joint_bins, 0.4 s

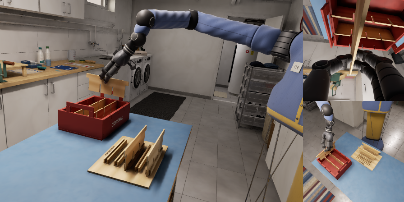R joints 106 46 -108 99 -68 -23 68, 951 -355 1092, 57 -16 -81, 31 95 3, 0, tips 0 -13 176, 15 9 177, -15 9 178. Torso joints 739. Camera 847 785 1330, -12 -95 -29, -99 10 10

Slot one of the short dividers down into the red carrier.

120 128 126 126 134 121 129 0 128 128 128 128 128 128 128 128 128 129
